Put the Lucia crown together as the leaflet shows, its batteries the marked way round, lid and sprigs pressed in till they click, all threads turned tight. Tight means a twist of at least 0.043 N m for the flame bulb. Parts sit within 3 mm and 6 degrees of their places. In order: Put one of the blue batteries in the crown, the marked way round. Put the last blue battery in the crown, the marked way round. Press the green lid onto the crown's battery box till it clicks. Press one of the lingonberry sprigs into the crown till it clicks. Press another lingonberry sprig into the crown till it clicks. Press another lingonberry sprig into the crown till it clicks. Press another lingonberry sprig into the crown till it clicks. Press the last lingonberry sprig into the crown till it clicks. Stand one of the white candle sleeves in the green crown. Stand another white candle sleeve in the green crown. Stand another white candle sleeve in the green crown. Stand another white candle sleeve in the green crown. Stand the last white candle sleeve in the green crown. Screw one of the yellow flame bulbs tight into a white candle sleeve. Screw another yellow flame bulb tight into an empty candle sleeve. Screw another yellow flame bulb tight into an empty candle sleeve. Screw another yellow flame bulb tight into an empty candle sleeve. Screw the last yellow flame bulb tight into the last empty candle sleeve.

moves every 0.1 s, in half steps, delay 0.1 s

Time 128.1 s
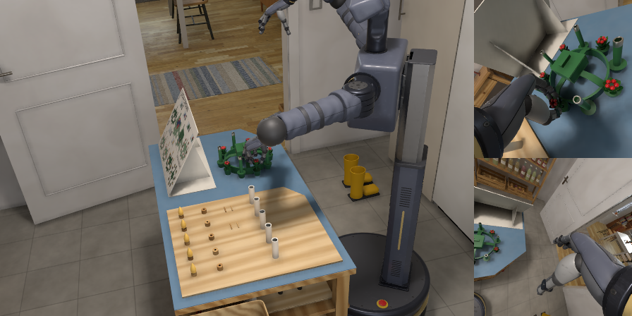C533 R530673750500600500407500536096t515488623i521606624m504606625r487607622l472604602e604657796 L503777667500600500596500471024t515472624i523435625m507433625r490457556l478459551e516698585

L500514500
L500508500
hold
hold
L500506500
L500510500
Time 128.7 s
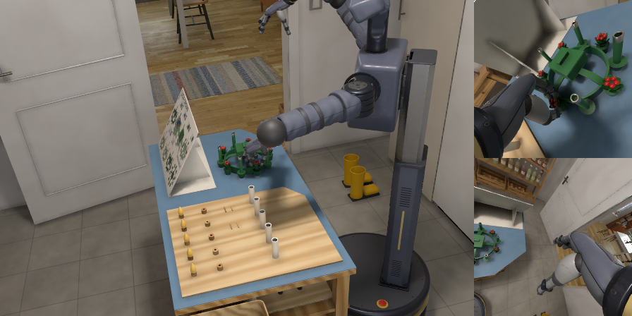C533 R530673750500600500407500536096t515488623i521606624m504606625r487607622l472604602e604657796 L503779667500600500596500471024t515472624i523435625m507433625r490457556l478459551e516699585

L500512500
L500512498
L500516498
L500522498
L500526498
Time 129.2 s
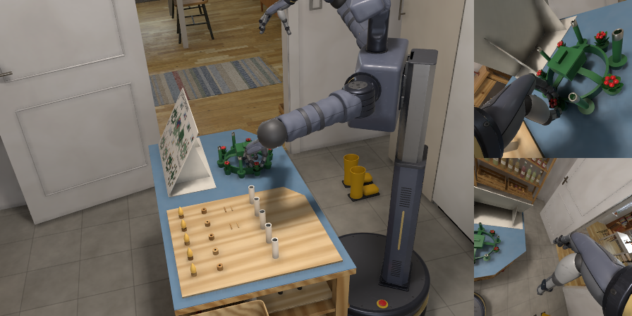C533 R531673750500600500407500536096t515488623i521606624m504606625r487607622l472604602e604657796 L503781667499600501596501471023t515472624i523435625m507433625r490457556l478459551e516700586

L500528498
L499528496498500498500
L499524496
L499510496
L499496496t502478493i499509497m499510497l500499500e500488498
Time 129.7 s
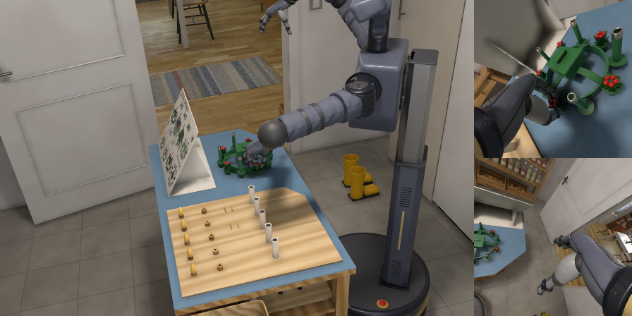C533 R531673750500600500407500536096t515488623i521606624m504606625r487607622l472604602e604657796 L503781667499600500596502471023t515473624i523436625m506434624r490457556l478459551e516701586

L499496496t500493498i500504499m500504499
Lt500501500i500499500m500500499l500501500
Lt500502500i500498500m500498500l500501500
L502498500t500503500i499497500m500497500
Lt500504500i499496500m500496500
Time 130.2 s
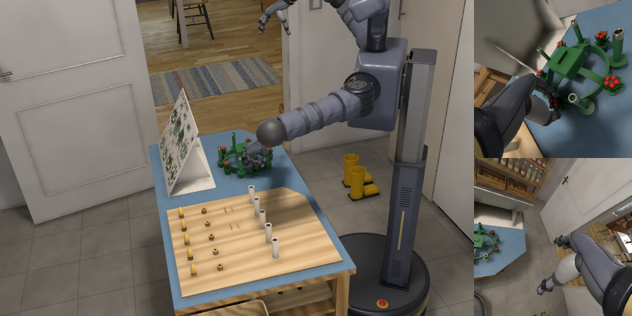C533 R530673750500600500407500536096t515488623i521606624m504606625r487607622l472604602e604657796 L502780667499600500596501471028t515475624i524433625m506431625r490457556l478459551e516699586

Lt500505500i500494500m500495500r500502504l501501503
Lt500503500m500497500r500501504
Lr500502507l501501506
hold
Lr500500504l501501503
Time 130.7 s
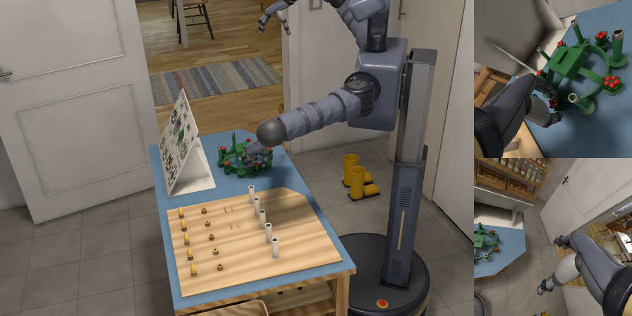C533 R530673750500600500407500536096t515488623i521606624m504606625r487607622l472604602e604657796 L502780667499600500596500471038t515480624i524427625m506427625r490459562l479461556e516699586

Lr500500502l500500502
Lr500500502l500500502
hold
hold
L500482500t500497500i500501500r500500501
L500462500t501488498i499505499m500505499r500500499l500500499
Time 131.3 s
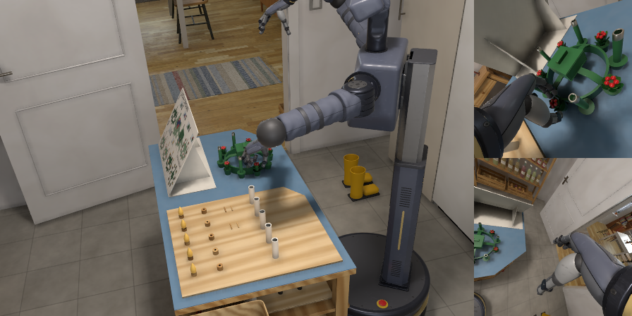C533 R530674750500600500407500536096t515488623i521606624m504606625r487607622l472604602e604657796 L502779667500600500596500471038t515479624i524427625m506427625r490459566l478461559e516699585

L495442497500494500500t500496500i500502500m500501500r500500501l501500500
L488430492500488500500t501488498i500506499m500506499r500500498l501500499
Re500502500 L468422476500478500500t499505501i501499501m500499501r500500501l500500501e512458479
L448422456500466500500e518456468
L439434434500456500500m500498501l500500501e525468462
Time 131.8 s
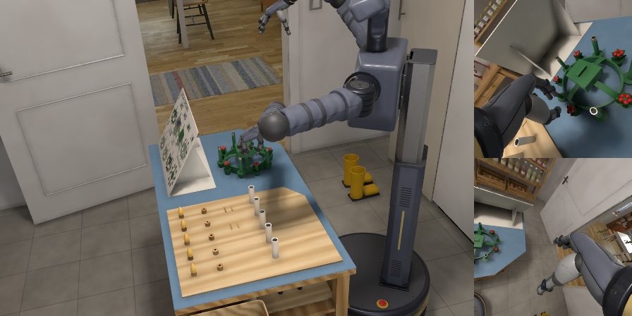C533 R530674750500600500407500536096t515488623i521606624m504606625r487607622l472604602e604657796 L496760661499600500599501487029t515474624i524430625m506430625r490460566l479461559e519689580

L440450413500452498500i500499500e531478454
L457466397500450500500
L479480386500448500500
L510498383500450500500
L532512391498454500500
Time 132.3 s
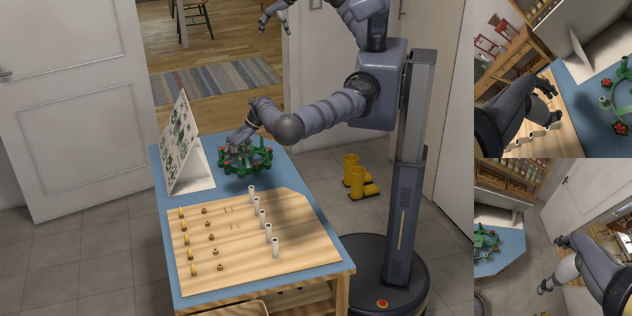C533 R530674750500600500407500536096t515488623i521606624m504606625r487607622l472604602e604657796 L487752633500600501594500534033t515477624i524429625m506429625r490460566l479461560e531688564

L542526411498462500500
L543536435500472500500
L533538462498482500500
L519536482498490498500
L507530494
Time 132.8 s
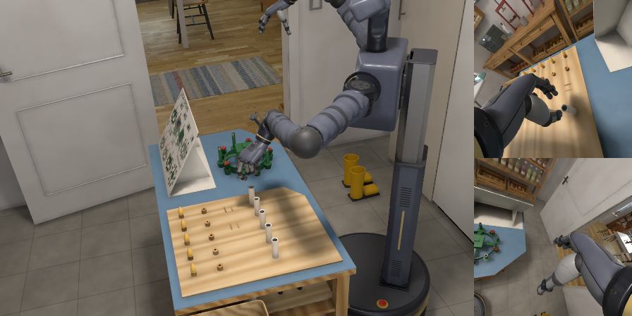C533 R530673750500600500407500536096t515488623i521606624m504606625r487607622l472604602e604657796 L496761618499600500583500555033t515477624i524429625m506429625r490460566l479461560e540692556

L502524500500498500500
L500516500
L500510500
hold
hold
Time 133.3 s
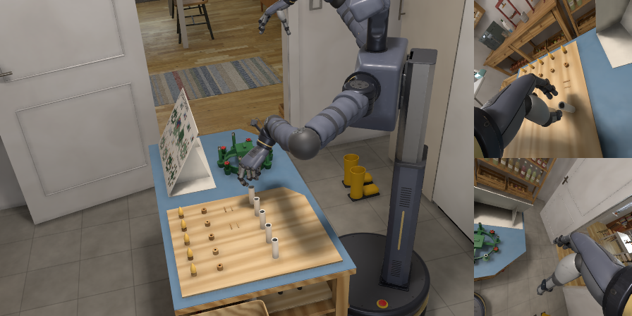C533 R530674750500600500407500536096t515488623i521606624m504606625r487607622l472604602e604657796 L496765618499600500583500556033t515477624i524429625m506429625r490460566l479461560e539694557

L500500500
hold
L500502500
L500514500e493496504
L500526502
L499536504
L500544502
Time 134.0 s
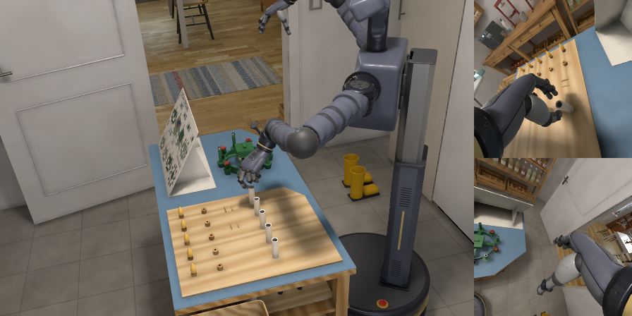C533 R530673750500600500407500536096t515488623i521606624m504606625r487607622l472604602e604657796 L496770618499600500583500556033t515477624i524429625m506429625r490460566l479461560e537694559

L500544500
L500538500t500499500
L500524500t501495499i500503499m500502499r500500499l500500499
L500512500t500498500i500502500m500502500r500501500l501500500
L500504500t501495500i499502500m500502500r500500499l500500499
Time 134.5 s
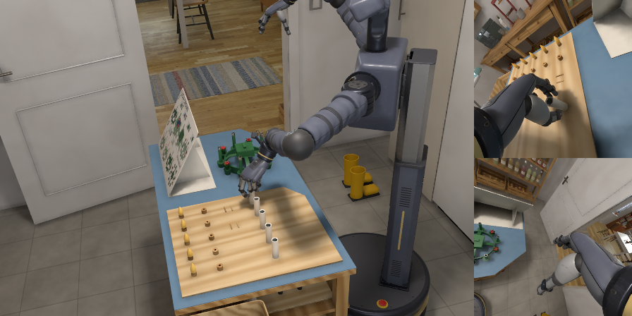C533 R530674750500600500407500536096t515488623i521606624m504606625r487607622l472604602e604657796 L496778618499600500583500556028t515474624i524431625m506431625r490460566l479461559e535696561

Lt501492498i499504499m500504499r500500497l500499498
Lt500501500i500499500m500499500r500500501l500500501
Lt500498500i500502500m500502500r500500501l500500501
Lt499502501m500502501
Lt500498501i500503501m500504501
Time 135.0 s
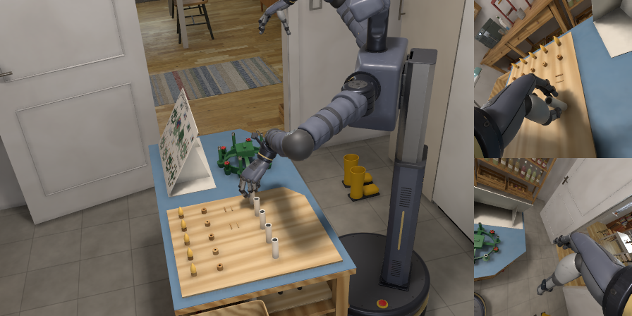C533 R530673750500600500407500536096t515488623i521606624m504606625r487607622l472604602e604657796 L496779618499600500583500556024t515471624i523433625m506432625r490460566l479461560e534697561

Lt500497500i500504500m500504500
Lt500496500i500504500m500505500
Lt500496500i500506500m500505500
Lt499501500m500501500
Li500505500m500499499
